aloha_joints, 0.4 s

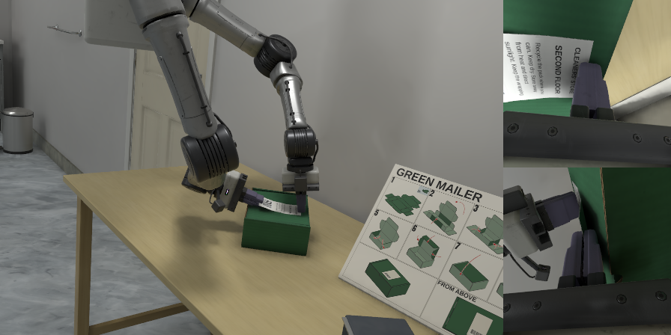R joints 26 10 -104 83 -47 -99 25, 349 -7 93, 96 -17 -24, -24 4 -97, 0. L joints 67 4 -121 76 60 -53 -8, 462 -28 94, 17 -3 -99, 97 -17 17, 0. Torso joints 542. Base. Camera 159 -1278 542, 12 96 -27, 99 -9 11
[1.173, 0.071, -2.114, 1.335, 1.044, -0.919, -0.147, 0.00, 0.450, 0.175, -1.809, 1.444, -0.815, -1.724, 0.431, 0.00, 0.542, 0.000, 0.000, 0.000]

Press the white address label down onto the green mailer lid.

[1.167, 0.069, -2.117, 1.326, 1.039, -0.913, -0.146, 0.00, 0.451, 0.177, -1.809, 1.454, -0.816, -1.729, 0.426, 0.15, 0.542, 0.000, 0.000, 0.000]
